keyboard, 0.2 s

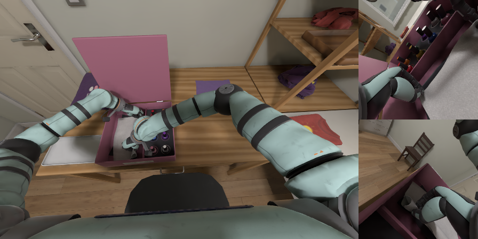R -209 560 177, 0 100 0, -100 0 -9, 0, tips 13 37 102, 15 49 105, 3 48 104. L -226 562 359, -1 99 12, -100 0 -9, 0, tips 14 -41 101, 14 -47 105, 4 -45 104. Base. Head -3 52. Camera 590, 1 85 52, 100 -1 0

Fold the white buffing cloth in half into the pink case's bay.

R> z5 thumb -2 -21 7 index 1 16 5 middle 0 10 3 L> z5 thumb -2 22 7 index 1 -16 5 middle 0 -10 2
